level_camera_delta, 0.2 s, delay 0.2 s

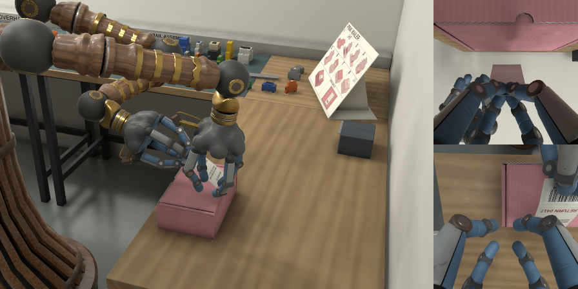R 2 688 1040, -14 99 4, 87 10 49, 42, tips 0 -30 179, 31 0 179, 0 31 179, -31 0 179. L -63 679 1151, 89 38 -26, -6 66 75, 3, tips 0 11 178, 10 0 179, -1 -11 179, -11 0 178. Base. Camera 1707, 1 49 87, 100 -2 0

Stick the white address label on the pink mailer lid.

R499499501500500500499t500500500i500500500m500500500r500500500 L502499502500500500497t500493496i489500494m500509495r511500494 B500500500
